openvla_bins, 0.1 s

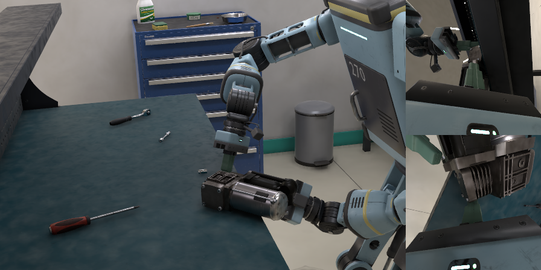R 60 114 1602, -21 98 0, -54 -11 -83, 0. L 165 147 1583, -92 -38 -6, -35 89 -27, 0. Base. Camera 697, -5 -94 -34

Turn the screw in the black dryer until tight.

128 128 128 128 128 128 0 127 129 128 128 128 128 0 128 128 128
